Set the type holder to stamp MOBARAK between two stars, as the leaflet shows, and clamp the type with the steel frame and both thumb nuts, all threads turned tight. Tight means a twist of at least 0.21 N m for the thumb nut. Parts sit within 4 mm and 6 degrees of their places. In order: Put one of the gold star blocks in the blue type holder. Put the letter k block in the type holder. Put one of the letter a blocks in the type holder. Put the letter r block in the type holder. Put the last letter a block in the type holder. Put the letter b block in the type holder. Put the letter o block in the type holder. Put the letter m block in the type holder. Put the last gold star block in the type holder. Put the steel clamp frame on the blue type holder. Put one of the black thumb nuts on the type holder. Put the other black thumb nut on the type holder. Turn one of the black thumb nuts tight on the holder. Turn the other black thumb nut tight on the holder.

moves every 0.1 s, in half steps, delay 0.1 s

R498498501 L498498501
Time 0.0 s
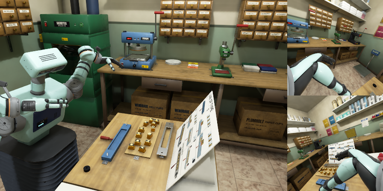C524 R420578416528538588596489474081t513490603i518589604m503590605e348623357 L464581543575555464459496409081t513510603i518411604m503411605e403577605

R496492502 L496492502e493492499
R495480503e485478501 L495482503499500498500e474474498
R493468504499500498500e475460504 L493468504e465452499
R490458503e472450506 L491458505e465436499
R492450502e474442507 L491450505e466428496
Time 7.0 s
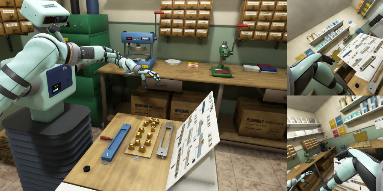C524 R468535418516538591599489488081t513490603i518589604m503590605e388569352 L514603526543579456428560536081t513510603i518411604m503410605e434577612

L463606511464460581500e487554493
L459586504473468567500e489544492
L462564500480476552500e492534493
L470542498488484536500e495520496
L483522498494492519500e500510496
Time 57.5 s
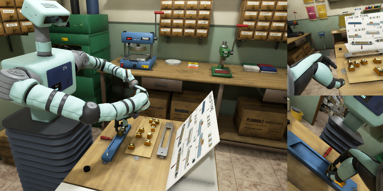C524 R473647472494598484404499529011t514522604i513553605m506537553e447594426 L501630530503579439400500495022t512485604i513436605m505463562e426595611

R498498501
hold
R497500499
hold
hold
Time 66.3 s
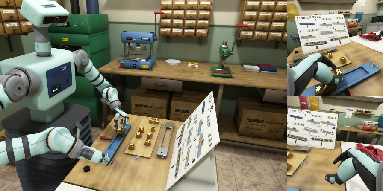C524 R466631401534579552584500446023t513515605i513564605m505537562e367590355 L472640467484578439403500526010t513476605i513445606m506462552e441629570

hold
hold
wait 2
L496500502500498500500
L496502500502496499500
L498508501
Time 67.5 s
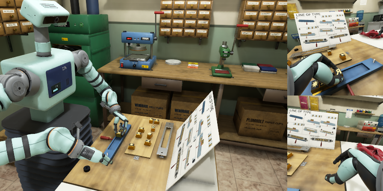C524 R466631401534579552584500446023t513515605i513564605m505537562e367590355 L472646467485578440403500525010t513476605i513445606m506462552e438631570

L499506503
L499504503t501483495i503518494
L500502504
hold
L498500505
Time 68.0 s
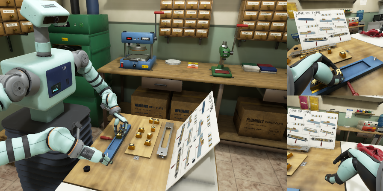C524 R466631401534579552584500446023t513515605i513564605m505537562e367590355 L472648468485578440403500525010t513476605i513446606m506462552e436631570

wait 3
Lt500491498i501509498
Lt499500500i500501500
Lt500501500i500499500
L498498501t500502500i500498500
L498496501t500502500i500498500
L499490503t500503500i500498500
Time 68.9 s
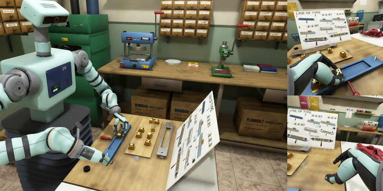C524 R466631401534579552584500446023t513515605i513564605m505537562e367590355 L472648468485578440403500525013t513479605i513443606m506462552e436631571

L499478503t500505500i500495500m500501504
L499466503t500503499i500496499m500502506
L507460510i500498499m500501507
L523460522m500500505
L545472541500498500500m500500504
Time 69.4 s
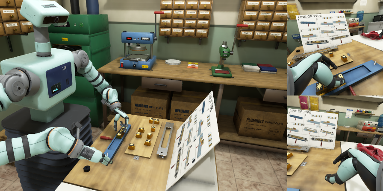C524 R466631401534579552584500446023t513515605i513564605m505537562e367590355 L473641469485578440403500525018t513482604i513439605m506464559e439630571

L567488559
L581496574498496501500
L591496583
L594496585497496499500
L596498584
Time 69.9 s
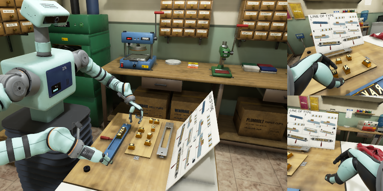C524 R466631401534579552584500446023t513515605i513564605m505537562e367590355 L494639487486578439403500522018t513482604i513439605m506464562e444618584

L596498584499496498500
L592496582500496500500
L581496574498496501500
L568498563499496498500
L545508541
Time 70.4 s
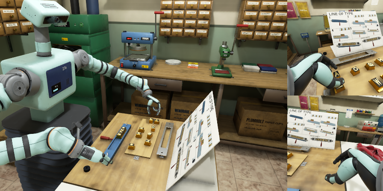C524 R466631401534579552584500446023t513515605i513564605m505537562e367590355 L519638509487577437402500519018t513482604i513439605m506464562e449603593

L521516523500498500500
L507512508
hold
hold
hold
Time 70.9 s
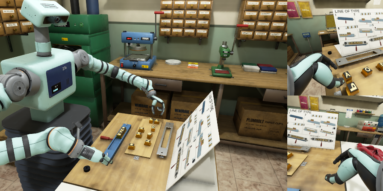C524 R466631401534579552584500446023t513515605i513564605m505537562e367590355 L524641513488577437402500518018t513482604i513439605m506464562e450602593

hold
L498500488
L497504474
L496510468
L496514468
L497516479
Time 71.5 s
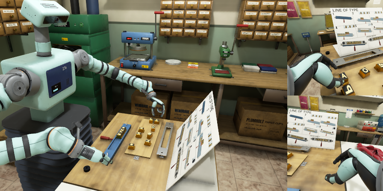C524 R466631401534579552584500446023t513515605i513564605m505537562e367590355 L524643508488577437402500518018t513482604i513439605m506464562e451604590

L498516492
L499512498
L500506500
L503502501
L504502500t500499501
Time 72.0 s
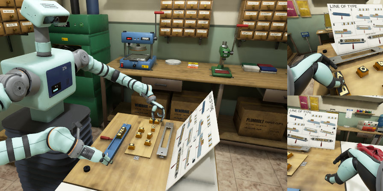C524 R466631401534579552584500446023t513515605i513564605m505537562e367590355 L524647505488577437402500518018t513483604i513439605m506464562e452607587

L504504500
L503504501
hold
L498498501
hold
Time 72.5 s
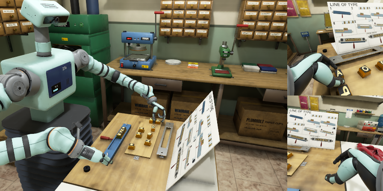C524 R466631401534579552584500446023t513515605i513564605m505537562e367590355 L525649505488577437402500518018t513482605i513439605m506464562e452608586

Lt499500499
Lt499496499i500502500
Lt500494500i500504500
Lt500496500i500504500
Lt500496500i500504500
Lt500501500i500504500
Li500501500
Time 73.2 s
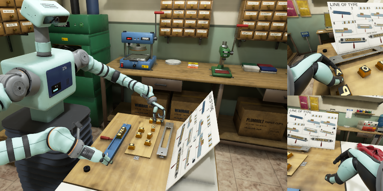C524 R466631401534579552584500446023t513515605i513564605m505537562e367590355 L525649505488577437402500518012t513478605i513443605m506464562e452608586

Lt501494499i501505499
Lt501487497i502511497m500500498
L498494501t501483495i502515495m500500497
L498482501t501485495
L497470499t502485495i502516495m500500497
L495458498
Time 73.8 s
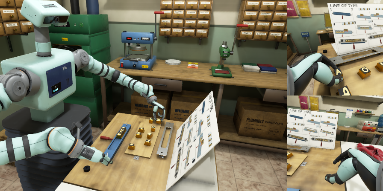C524 R466631401534579552584500446023t513515605i513564605m505537562e367590355 L525647505488577437402500518009t512476604i513445605m506464559e453607587

L487454493499502498500m500500497
L471464480
L449478461500502500500
L427490446500504500500m500500498
L414494435
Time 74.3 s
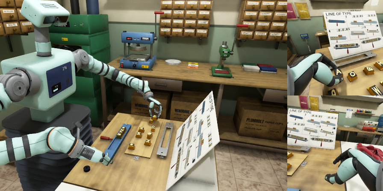C524 R466631401534579552584500446023t513515605i513564605m505537562e367590355 L517639499488577437402501520009t513476604i513445605m506464556e452606589

L407496430498504501500
L406498428498504501500m500499499
L404498429500504500500
L404496429500506500500
L407498430
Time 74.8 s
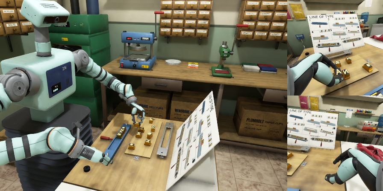C524 R466631401534579552584500446023t513515605i513564605m505537562e367590355 L492639479486577437403501523009t513476604i513445605m506463554e447618581

L414496433498504501500
L426496444498504501500
L440500457
L461508474500502500500
L480514488
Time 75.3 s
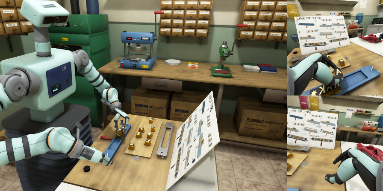C524 R466631401534579552584500446023t513515605i513564605m505537562e367590355 L472639464484576437403501525009t513476604i513445605m506463553e441630567

L492508498
hold
L499498503
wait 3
L499498503
L500498504
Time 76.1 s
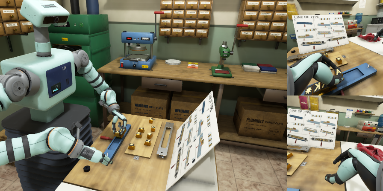C524 R466631401534579552584500446023t513515605i513564605m505537562e367590355 L470641463484576437403501526009t513476604i513445605m506463553e439632566

hold
hold
hold
L498496501500498500500
L496498500500494500500
L496506500
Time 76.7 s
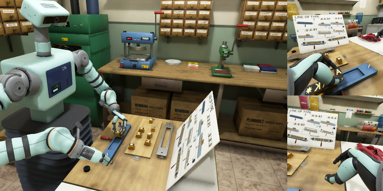C524 R466631401534579552584500446023t513515605i513564605m505537562e367590355 L471641463485576437403501525009t513476604i513445605m506463553e439632566

L496514500
L498516501
L499514503
L499512503
L497508504
